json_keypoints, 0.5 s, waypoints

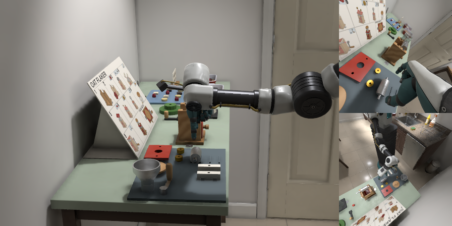R 459 -600 112, 0 -1 -100, -34 -94 1, 48, tips 15 3 124, 15 90 125, 6 43 74, -10 40 66, -21 39 59. Base. Camera 785 665 609, -18 -93 -32, -98 20 -4
{"arm": {"points": [459.4, -599.0, 232.5, 471.0, -567.6, 112.3, 447.9, -631.9, 112.7], "thumb": [14.9, 3.5, 124.3], "index": [14.6, 90.4, 125.2], "middle": [6.4, 43.2, 74.0], "ring": [-9.9, 40.3, 66.0], "little": [-21.2, 39.4, 59.5]}, "base": [0.0, 0.0, 0.000]}

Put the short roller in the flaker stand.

{"arm": {"points": [460.3, -600.4, 163.5, 471.1, -568.1, 43.4, 448.9, -633.4, 43.6], "thumb": [14.9, 2.9, 124.3], "index": [14.6, 90.6, 125.2], "middle": [6.4, 43.2, 74.1], "ring": [-9.9, 40.3, 65.5], "little": [-20.8, 39.5, 59.0]}, "base": [0.1, 0.0, 0.000]}
